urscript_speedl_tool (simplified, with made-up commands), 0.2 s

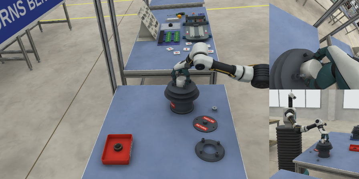R 169 739 1141, 5 100 6, -80 0 60, 51, tips 16 12 125, 24 78 125, 7 79 126, -10 43 56, -22 42 51. Base. Camera 923, -7 56 83, 99 12 0

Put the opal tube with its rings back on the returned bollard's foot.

speedl(in_tool([0.000, 0.000, 0.000, 0.00, -0.01, -0.16]), a=5)
rq_move(157)
set_thumb([-0.010, 0.000, -0.005])
set_index([0.000, 0.000, 0.000])
set_middle([0.000, 0.000, 0.000])
set_ring([0.000, 0.000, 0.000])
set_little([0.000, 0.000, 0.000])
set_base([0.000, 0.000, 0.00])
